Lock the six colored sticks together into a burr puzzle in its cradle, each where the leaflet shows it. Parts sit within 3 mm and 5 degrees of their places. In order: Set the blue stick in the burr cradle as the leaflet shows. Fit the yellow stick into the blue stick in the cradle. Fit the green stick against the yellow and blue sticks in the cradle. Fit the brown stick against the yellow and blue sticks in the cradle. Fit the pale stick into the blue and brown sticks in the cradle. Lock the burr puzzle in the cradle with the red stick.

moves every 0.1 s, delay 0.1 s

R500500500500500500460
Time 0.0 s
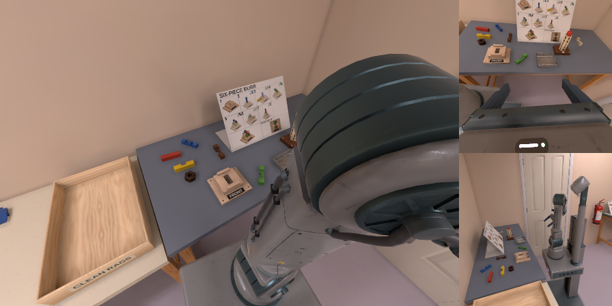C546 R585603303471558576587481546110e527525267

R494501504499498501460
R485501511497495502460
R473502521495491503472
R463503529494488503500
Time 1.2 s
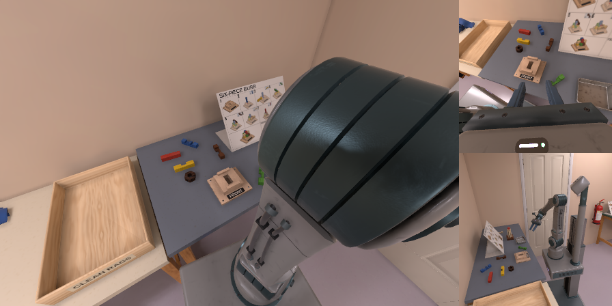C546 R542607337436567537557509582042e521525266

R447504543495489502500
R448505544496491501500
R448505545496493500500
R448505545497494499500
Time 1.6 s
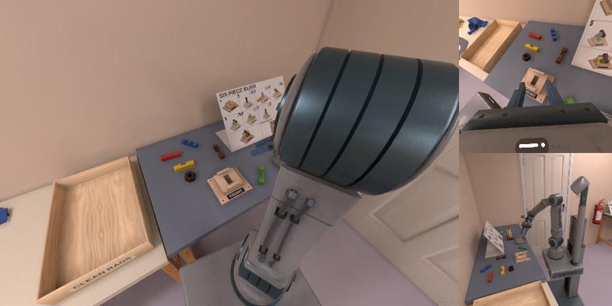C546 R521609354430568522544516588042e525525275

R449505545498495499500
R449505545500496498500
R449505546501498497500
R449506547502499496500
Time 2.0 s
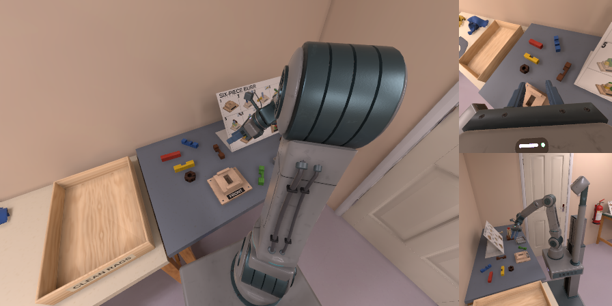C546 R501611372431571515538518591042e527526287

R450507547502500496500e501510537
R450507548503500495500
R451508548505501495500
R450510548506502495500
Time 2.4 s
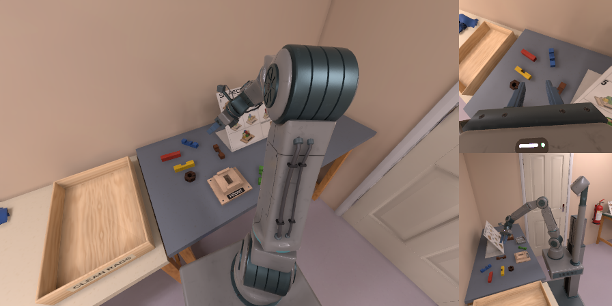C546 R481614391436575516538513592042e527530302

R451515547506503494500
R453519547507503494500
R462532538506502495500
R477549525504502497500
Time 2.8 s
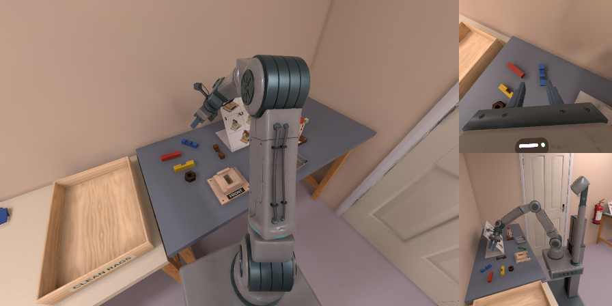C546 R462620409442578523540503591042e521537318

R491556513
R499553505
R501540502
R502528500
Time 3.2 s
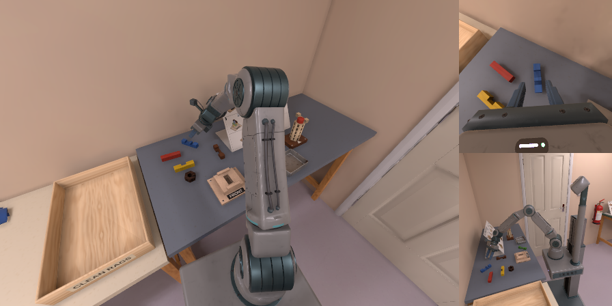C546 R458640413444579525542500591042e518545330

R501516500
hold
hold
hold
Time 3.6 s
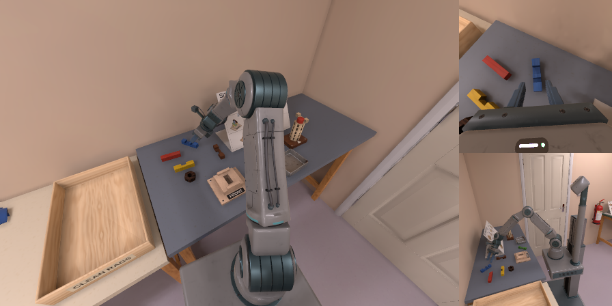C546 R458646413444579526542500591042e519549334

hold
R500501500
R500507501
R501514501
R501521502
R499524502
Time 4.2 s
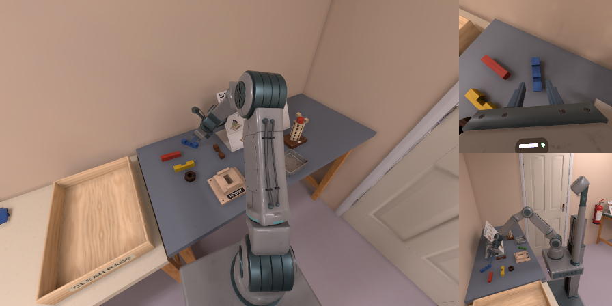C546 R458648414444579526542500591042e519550335

R497522502
R497518502
R498512501
R499508500
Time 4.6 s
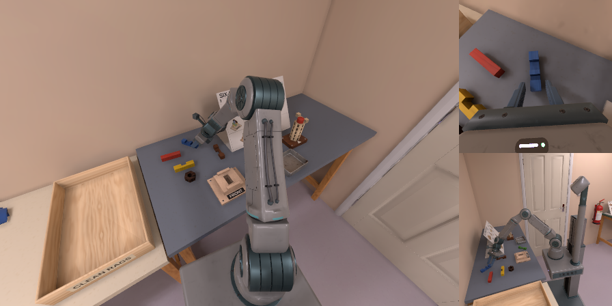C546 R457657415444579525542500591042e520555340

hold
hold
R500500500
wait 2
R500500500500501500460
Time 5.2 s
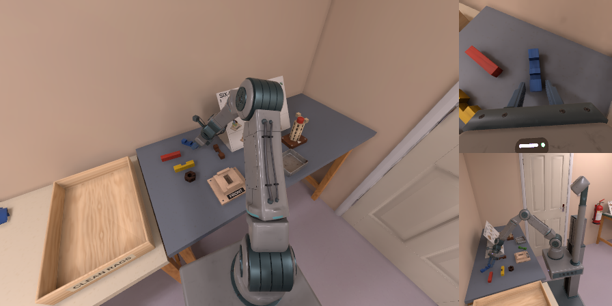C546 R457659415444579526542500591042e520556341

R500500500500501500460
R500499500500500500460
hold
hold
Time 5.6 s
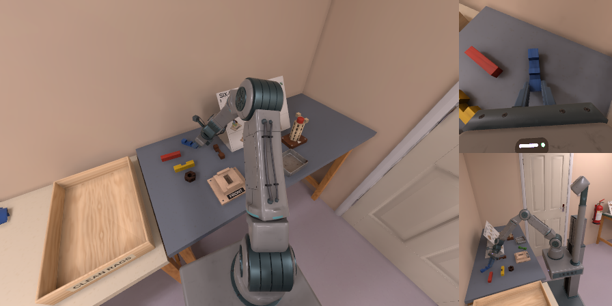C546 R457659415444579526542500591023e520556341

R500500500
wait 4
R500489500e501494495
R501479499501498498500e496488488
R505475496503491491500e486484483
R509481492505483484500
